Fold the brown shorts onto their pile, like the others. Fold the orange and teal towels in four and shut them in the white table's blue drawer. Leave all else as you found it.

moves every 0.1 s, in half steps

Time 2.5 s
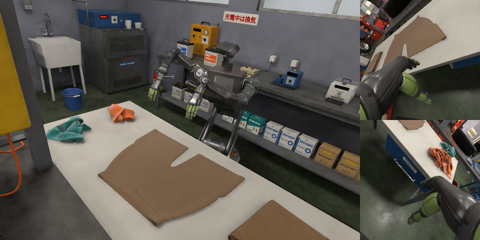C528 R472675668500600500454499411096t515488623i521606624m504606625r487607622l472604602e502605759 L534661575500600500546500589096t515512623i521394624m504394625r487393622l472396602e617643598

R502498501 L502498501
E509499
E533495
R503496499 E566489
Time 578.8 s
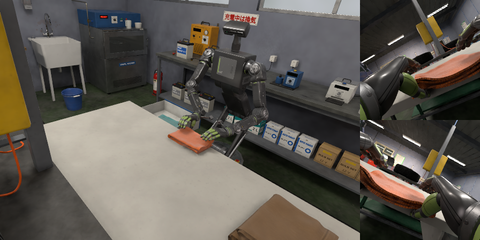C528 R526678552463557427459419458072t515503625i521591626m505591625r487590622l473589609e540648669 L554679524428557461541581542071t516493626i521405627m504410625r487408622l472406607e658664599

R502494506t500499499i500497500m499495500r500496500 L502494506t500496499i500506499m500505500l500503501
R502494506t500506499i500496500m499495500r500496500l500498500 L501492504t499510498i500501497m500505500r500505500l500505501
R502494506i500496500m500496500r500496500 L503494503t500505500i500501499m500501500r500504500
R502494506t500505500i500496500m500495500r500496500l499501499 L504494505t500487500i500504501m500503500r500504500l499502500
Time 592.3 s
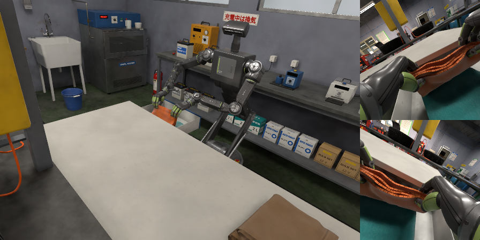C528 R474685645486586451439453436004t517538624i522558626m506556625r487551622l472551609e513634755 L505688620450585484561547563004t517461623i521441626m504442625r487448622l473447609e616664613

R516516515503500497500 L516516515505500496500
R516516513505500496500 L514514514505500496500
R515516511 L515514511503500497500
R513516510503500497500 L513514510503500497500t504460476
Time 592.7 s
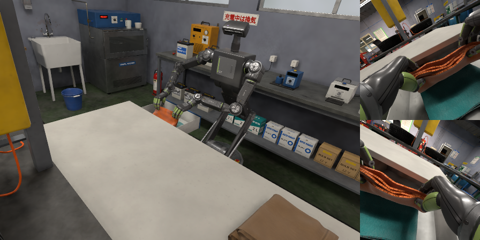C528 R477690648488587453438457435004t517538624i522558626m506556625r487551622l472551609e514635757 L509693624453587487563544564004t517461623i521441626m504443625r487447622l473447609e618666615

R512514508503500497500 L509512508
R509510508 L508508506502500499500i498527488m501514493
R505504503502500499500i497472487
R503498500
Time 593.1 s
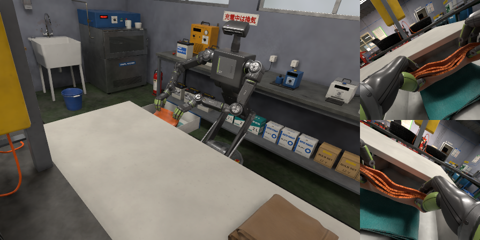C528 R478692649489588454437458435004t517538624i522558626m506556625r487551622l472551609e515636757 L510694625454588487563543565004t517461623i521442626m503443625r487447622l473447609e619667615

Li498527487m501515493r500503499l500501500
Rr500497499
L503498500
R505502503t505543474 L504502502502500499500t505459475
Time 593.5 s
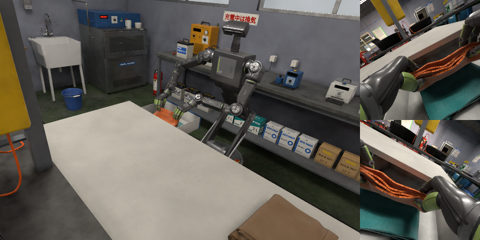C528 R478692649489588454437458434004t516538624i522557626m506556625r487551622l472551609e515635757 L510694625454588487563543565004t517461623i520442626m502444626r487448622l472448609e619667615

R508506506502500499500 L507506505
R509510508 L509510508503498497500
R511514509503502497500l500499500 L511512509
R513518512503502497500 L511514509502500496500e500500500
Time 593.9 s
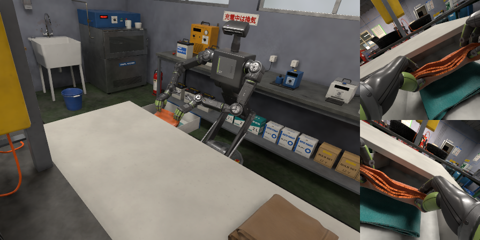C528 R480695651490589456436460434004t516538624i522557626m506556625r487551622l472551609e516636758 L511697627455589489563540566004t517461623i520442626m502444626r487448622l473448609e620667617

R515518511503500497500 L512518511503500495500
R515520511503500497500 L513518510505500496500
R513520512503500497500 L512518511505500496500
R514520514503500497500 L512518511
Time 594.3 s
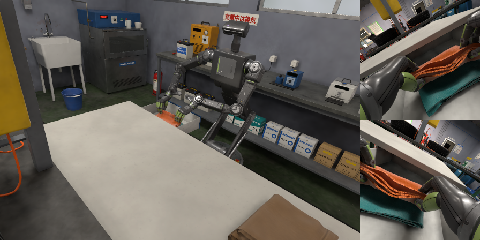C528 R482700654492590457435463433004t516538624i521557626m506556625r487551622l472550609e517638759 L514702629458590491565537567004t517461623i520442626m501444626r487448622l473448609e621668617

R514520514503500497500 L512518511503500497500t505458475
R513518512503500497500 L512516508503500497500
R512516511503500497500 L511514507i499527487
R509512508 L509512508502500499500r501503499l500501500
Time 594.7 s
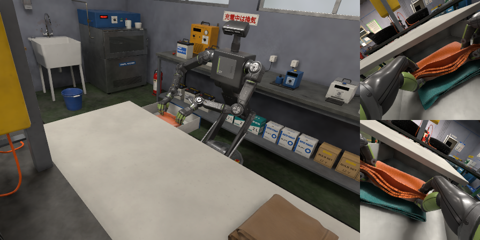C528 R485705657494591459435465433004t516538624i521557626m506556625r487551622l472550609e519639760 L516706631459591492565535567004t517461624i520442626m501444626r487448623l472448609e622669619

R508508506502500499500 L508510506
R505504503 L505504503502500499500i499528487
L503500500
hold
hold
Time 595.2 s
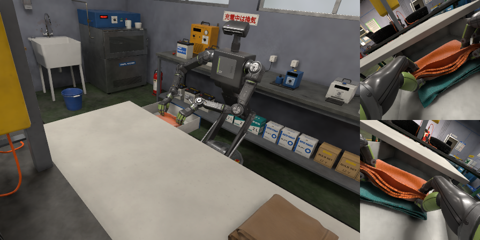C528 R485706657494591459435465432004t516537624i521557626m506556625r487551622l472550609e520640761 L516707632460591493566534567004t516462624i520442626m501444626r487448623l472449609e623669620

Lm503515493
hold
R503496500t505540477i498475488m499487494r500499499l500501500 L503496500t504461478i499525488m503513494l500499500
R503494500t502526489i499484493m499493497r500502499l500504500 L503494500t502475489i500516493m503507496r500499499l500496500
R503494500t499504498i500498498m499501499r500508500l501507500 L503494500t499497498i500502498m503499498r500493499l500490500
R503494500t499497500i499503499m500504500r501508500l500509500 L503494500t498504500i500498499m502496499r500492499
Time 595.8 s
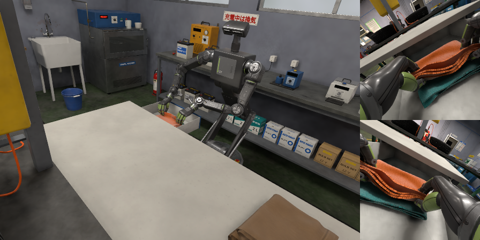C528 R486705657494591459435466432006t516537624i522559626m504558626r487554622l472554609e520639761 L516706632460591493566534568006t517463624i521441626m503442626r487445622l473445609e623669619

R502492499t498493500i498505499m500506500r501511499l500510500 L502494499t497508500i500496499m501494499r500490499l500494500
Rt499494500i499504499m500506500r501507500 L502494499t497507500i500496499m501495499r500494500l500493500
R500494500t499493500i499506499m500508500r500506500l500508500 L500494500t498508500i500494500m500493500r500494500l500492500
R501494502i500504500m500504500 L501494502i500496500m500496500
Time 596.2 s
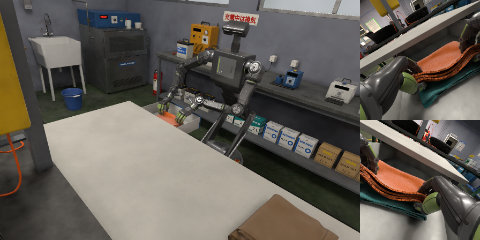C528 R486705657494591459435466432022t515528624i520565625m504565625r488565622l472565609e519639761 L516706632460591493566534568022t515472624i521435625m504435625r487435622l473434609e623669619

R503494500t500496500i500504500m500504500r500505500l500506500 L503494500t500504500i500496500m500496500r500495500l500494500
R503494500l500504500 Lt501501500m500498500
Rt500496500i501504500m500504500r500505500l500505500 L503496500t501503500i500496500m500496500r500495500l500495500
R502494499l500504500 L503494500
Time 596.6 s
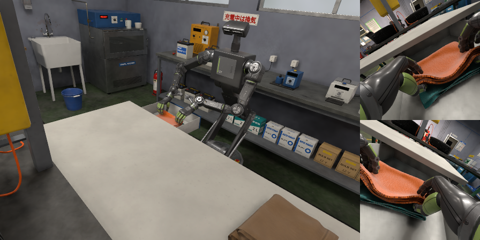C528 R486704657494591459435466432030t515524624i521569625m504570625r488570622l472572609e519638761 L516705632460591493566534568031t515476624i521431625m504431625r487430622l473428609e623669619

R502494499t500495500i500505500m500505500r500505500l500505500 Lt500505500i500495500m500495500r500495500l500495500
R503494500l500504500 L503496500
R503494500t501495500i500505500m500505500r500505500l500505500 L503494500t500505500i500495500m500495500r500495500l500495500
hold
